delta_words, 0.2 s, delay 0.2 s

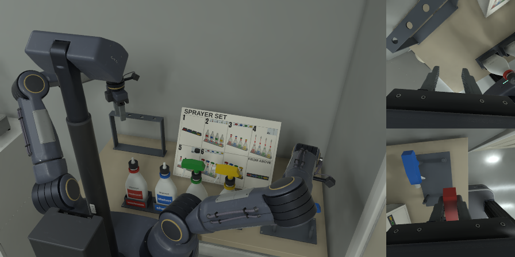R 333 884 808, 1 100 0, -24 0 -97, 23. L -300 753 1191, 0 100 0, 53 0 -84, 46. Base. Camera 1891, 0 57 82, 100 1 0

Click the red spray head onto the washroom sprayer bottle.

R left 107 up 37 away 10 tipaway 0 close 22 L right 0 B500500500
